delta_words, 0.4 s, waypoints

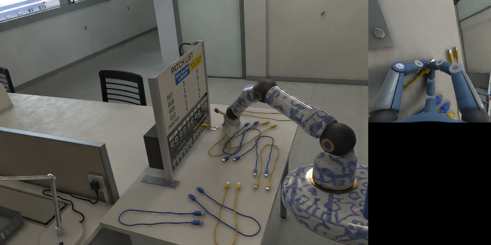R 154 922 1680, 0 62 79, 88 -38 29, 6, tips 0 -13 144, 5 3 140, -11 11 145. Base. Camera 938, -6 47 88, 99 12 0

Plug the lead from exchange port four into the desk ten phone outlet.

R down 1 tipaway 0 close 1t500518490i485492491m524480481 B500500500
